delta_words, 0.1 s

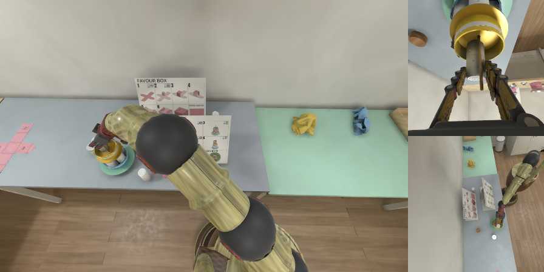R -514 702 401, -68 72 13, -19 0 -98, 43. Base. Camera 1777, 0 85 52, 100 0 0

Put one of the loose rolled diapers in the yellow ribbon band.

R down 2 near 1 tipaway 0 open 15 B500500500
